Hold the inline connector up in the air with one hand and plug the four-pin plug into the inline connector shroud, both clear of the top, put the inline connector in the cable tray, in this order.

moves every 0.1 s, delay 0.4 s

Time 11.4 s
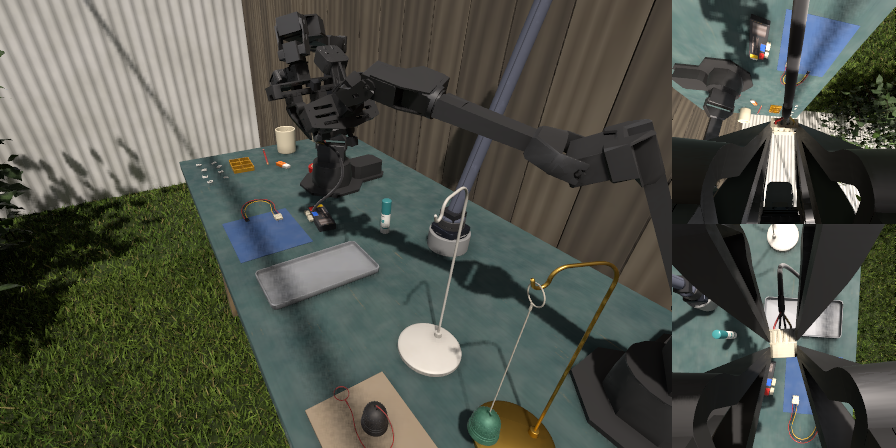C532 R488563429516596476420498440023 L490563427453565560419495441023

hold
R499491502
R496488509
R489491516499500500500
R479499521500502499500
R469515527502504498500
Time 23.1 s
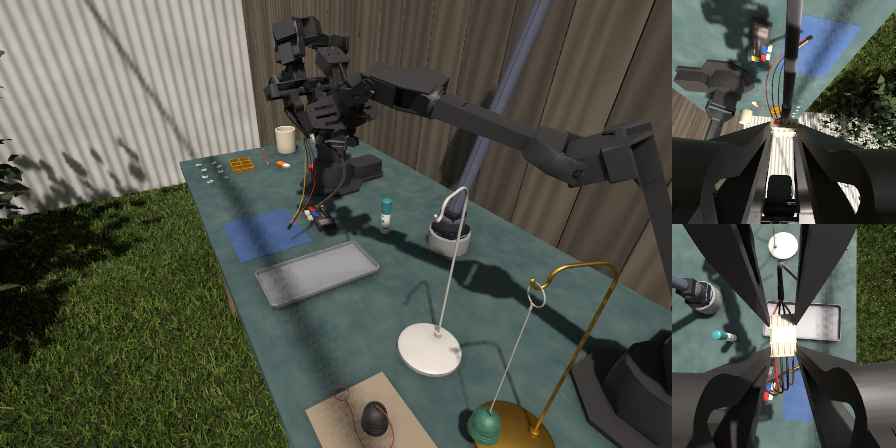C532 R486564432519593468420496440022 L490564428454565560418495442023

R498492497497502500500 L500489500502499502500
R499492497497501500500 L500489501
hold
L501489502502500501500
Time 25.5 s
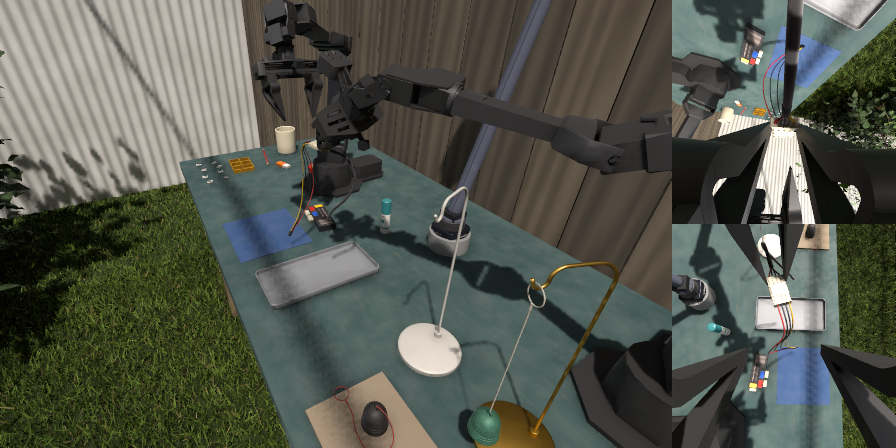C532 R477555439512592463417489445066 L492565420444567548434499425023

L491519487500460499500
L490528489501460499500
L490538492501461498500
L490549494502464498500
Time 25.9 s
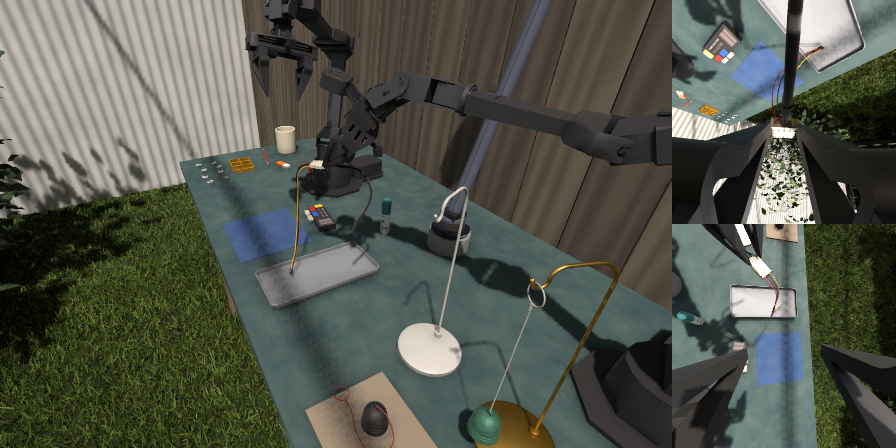C532 R470545444491591459417471452066 L493572413433572518475501403023

L490557496502470499500
L491564497501480500500
L491567498500490501500
L493566499
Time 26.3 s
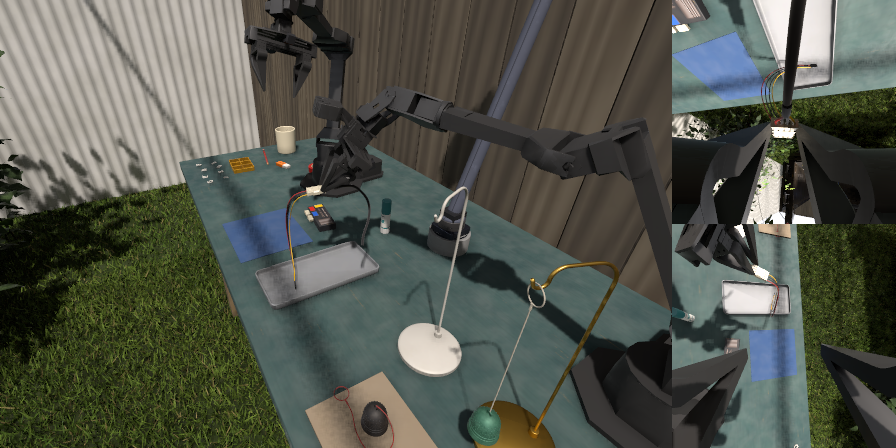C532 R468544444487591460418467453066 L489586409436575484526501403023

L494564500
L496551500
L496537500
L496523500500501501500
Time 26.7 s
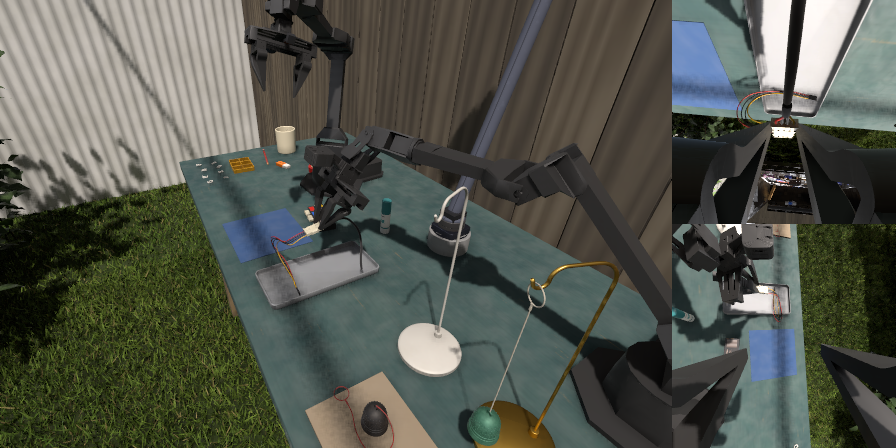C532 R468544444487591460418467453066 L487606408443577471547502412023

L496516500
L497512500
L497510499
hold
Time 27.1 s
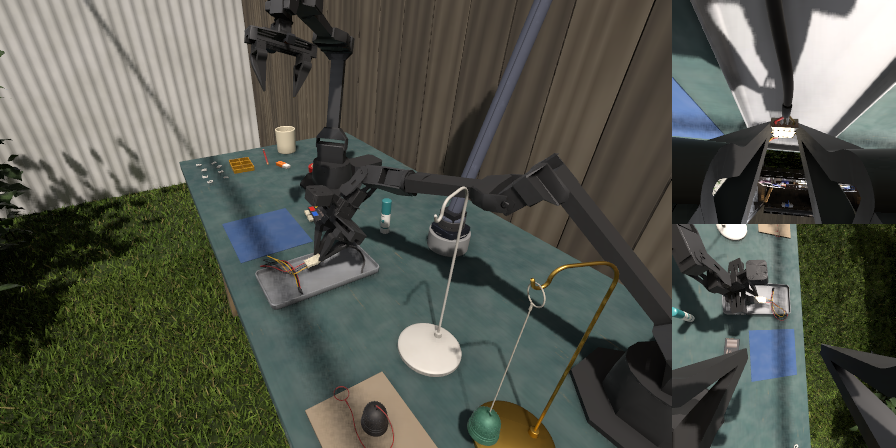C532 R468544444487591459418467453066 L487626408443577470548501412023

L498506498
hold
hold
hold
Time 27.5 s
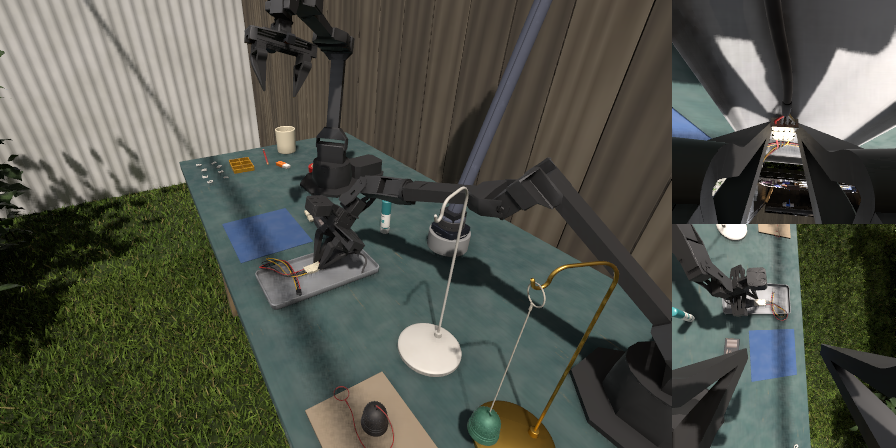C532 R468543444487591459418467453066 L486631408442576471547501412023

L497487500502499501500
L496472501503499503516
L495469501
L495468502
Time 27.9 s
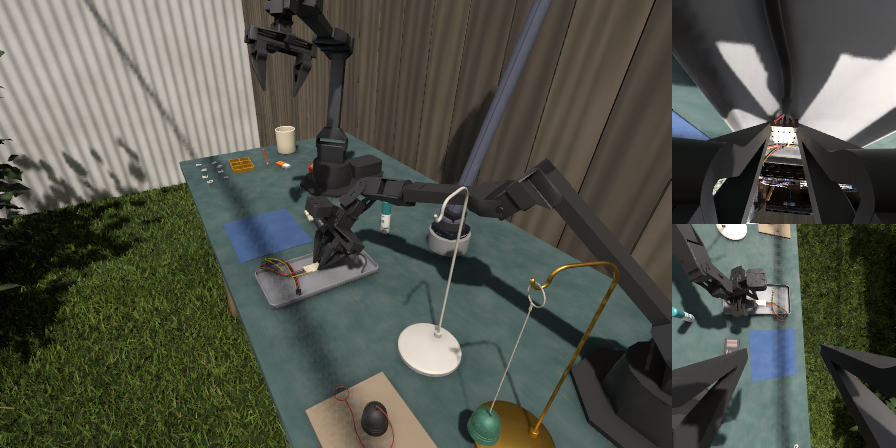C532 R468543444487590459418467453066 L486631409442576471546502411023

L494468503504500504500
L494468504
L495465505
L496459506
